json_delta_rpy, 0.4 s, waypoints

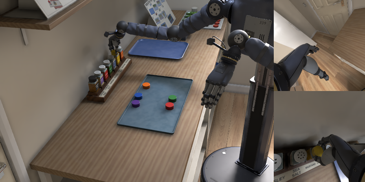R 276 -849 998, 1 -1 -100, -20 -98 1, 36, tips 15 23 124, 24 74 125, 5 74 125, -10 43 56, -22 42 51. L 564 87 1205, 0 0 -100, -100 0 0, 96, tips 15 12 123, 21 -106 124, 4 -106 125, -13 -107 122, -28 -104 102. Base. Camera 1422 618 1882, -56 -63 -54, -72 70 -7

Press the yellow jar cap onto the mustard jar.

{"right": {"position": {"x": 0.4, "y": -0.1, "z": 0.9}, "rotation": {"roll": 0.6, "pitch": 0.1, "yaw": 0.0}, "grip": 0.46, "thumb": {"thumb_x": -0.4, "thumb_y": -4.9, "thumb_z": 0.2}, "index": {"index_x": -0.5, "index_y": 4.2, "index_z": 0.0}, "middle": {"middle_x": -0.1, "middle_y": 4.4, "middle_z": 0.1}, "ring": {"ring_x": -0.2, "ring_y": -0.2, "ring_z": -0.1}, "little": {"little_x": 0.7, "little_y": -0.8, "little_z": 0.6}}, "left": {"position": {"x": 0.9, "y": -2.9, "z": 0.2}, "rotation": {"roll": 0.1, "pitch": 0.0, "yaw": 0.0}}, "base": {"forward": 0.0, "left": -0.1, "turn_left": 0.0}}
